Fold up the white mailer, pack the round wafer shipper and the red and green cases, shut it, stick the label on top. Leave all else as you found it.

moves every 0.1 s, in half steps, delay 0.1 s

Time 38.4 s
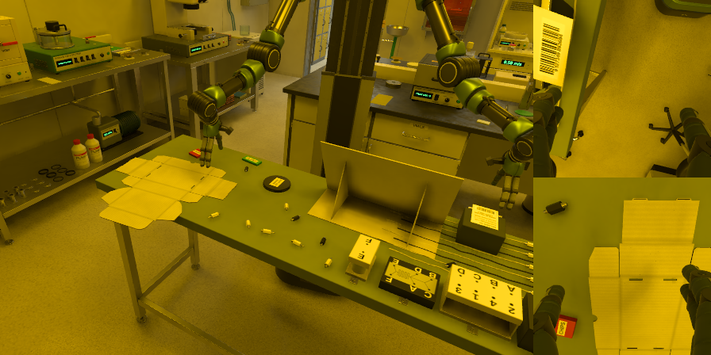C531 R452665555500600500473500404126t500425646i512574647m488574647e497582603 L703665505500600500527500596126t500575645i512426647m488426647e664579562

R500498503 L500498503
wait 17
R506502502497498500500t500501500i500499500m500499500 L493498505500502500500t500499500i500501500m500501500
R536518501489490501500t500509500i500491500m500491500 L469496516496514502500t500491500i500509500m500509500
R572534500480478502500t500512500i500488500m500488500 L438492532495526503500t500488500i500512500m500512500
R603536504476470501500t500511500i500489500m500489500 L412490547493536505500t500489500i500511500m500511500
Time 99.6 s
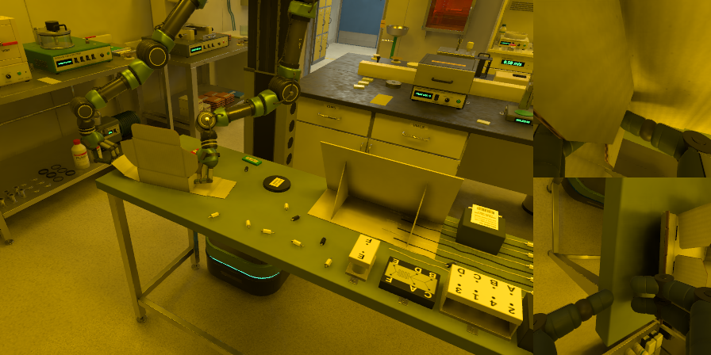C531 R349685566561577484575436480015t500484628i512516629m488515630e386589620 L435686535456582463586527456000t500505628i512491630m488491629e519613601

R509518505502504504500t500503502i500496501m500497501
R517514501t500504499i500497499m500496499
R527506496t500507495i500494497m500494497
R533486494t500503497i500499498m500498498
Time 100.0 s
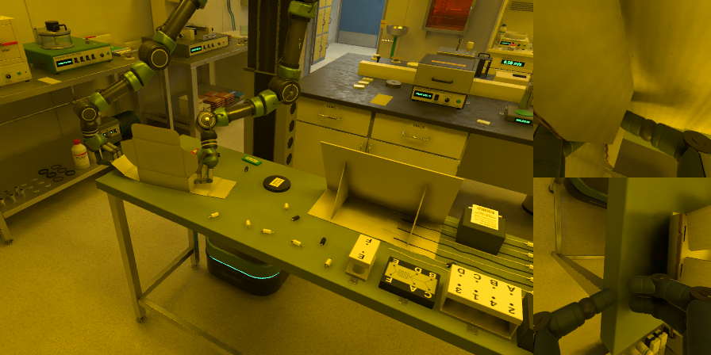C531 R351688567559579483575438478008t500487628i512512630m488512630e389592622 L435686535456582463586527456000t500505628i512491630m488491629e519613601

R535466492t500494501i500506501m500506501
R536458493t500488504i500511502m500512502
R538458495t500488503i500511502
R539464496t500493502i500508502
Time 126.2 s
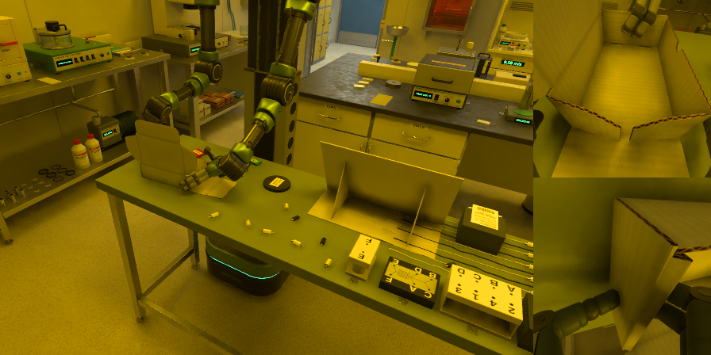C531 R389684562516586452594472482005t500490626i512513630m488511630e435614661 L435682544420552529535502594126t500593634i512409635m488410636e511605573

L521498494
L534494487
L548488479
L557478477
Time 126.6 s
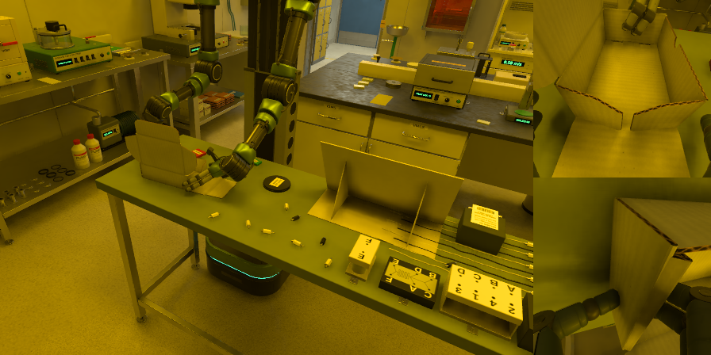C531 R389684562516586452594472482005t500490626i512513630m488511630e435614661 L439682542420552529535502594126t500592634i512409635m488409635e512606573

L563472476
L551474482
L530484491
hold
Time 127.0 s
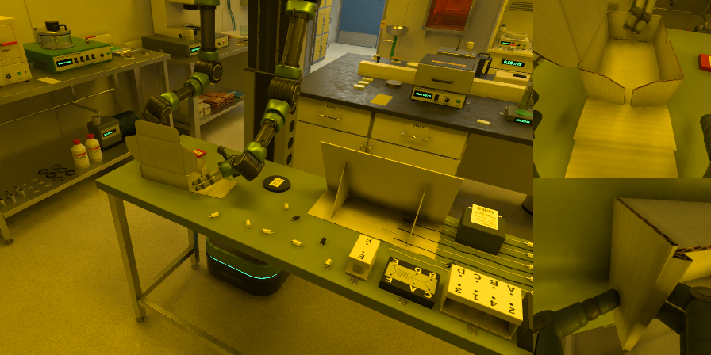C531 R389684562516586452594472482005t500490626i512513630m488511630e435614661 L449677538420552529535502594126t500592634i512409635m488409635e517607575

hold
hold
hold
Lt500498502i500502502m500502502
Lt500492506i500508506m500508506
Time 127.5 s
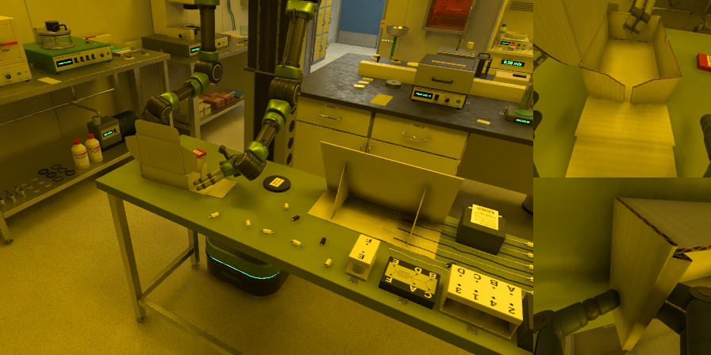C531 R389684562516586452594472482005t500490626i512513630m488511630e434614661 L450677538420552529535502594126t500592635i512409635m488409635e518608576

Lt500487509i500513509m500513509
Lt500485509i500515509m500515509
Li500511507m500511507
hold
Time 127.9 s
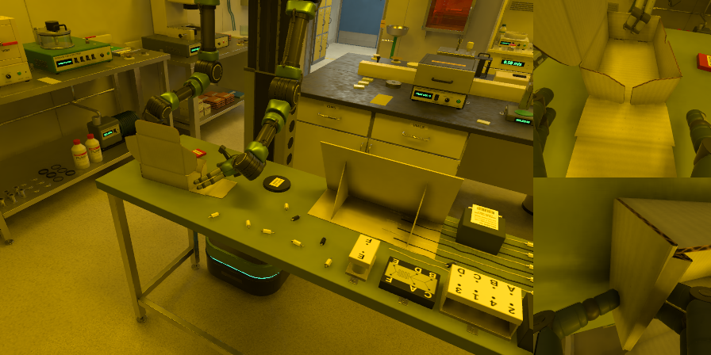C531 R389684562516586452594472482005t500490626i512513630m488511630e435614661 L450677538420552529535502594126t500577644i512423645m488423645e518608576

hold
Lt500499501
L500498503499500502500t500494500i500505500m500505500
L502498517492504504500t500487500i500513500m500513500
L503498531482508506500t500488500
